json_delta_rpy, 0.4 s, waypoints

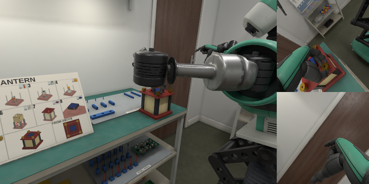R 564 -382 329, 65 0 -76, 76 -1 65, 72, tips 16 -12 123, 15 106 123, 6 44 74, -10 40 66, -21 39 59. L 469 163 162, 0 -1 -100, 14 99 -1, 18, tips 16 -30 124, 24 -63 125, 6 -62 125, -10 -41 58, -22 -41 52. Base. Camera -97 763 416, 74 -60 -30, -62 -78 4

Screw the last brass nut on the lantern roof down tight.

{"right": {"position": {"x": -0.6, "y": 0.0, "z": 0.5}, "thumb": {"thumb_x": 0.0, "thumb_y": -0.1, "thumb_z": 0.1}, "index": {"index_x": 0.5, "index_y": -0.8, "index_z": 0.9}, "middle": {"middle_x": 0.0, "middle_y": 0.0, "middle_z": -0.1}, "little": {"little_x": 0.3, "little_y": -0.9, "little_z": 0.6}}, "left": {"position": {"x": -0.5, "y": 0.3, "z": 1.3}, "rotation": {"roll": -0.1, "pitch": -0.3, "yaw": -46.1}, "grip": 0.04, "thumb": {"thumb_x": 0.0, "thumb_y": -6.9, "thumb_z": -2.0}, "index": {"index_x": -1.0, "index_y": 4.5, "index_z": -1.5}, "middle": {"middle_x": 0.0, "middle_y": 4.5, "middle_z": -1.9}, "ring": {"ring_x": -0.1, "ring_y": -0.6, "ring_z": -1.1}, "little": {"little_x": 0.2, "little_y": -0.5, "little_z": -0.5}}, "base": {"forward": 0.1, "left": 0.1, "turn_left": 0.0}}
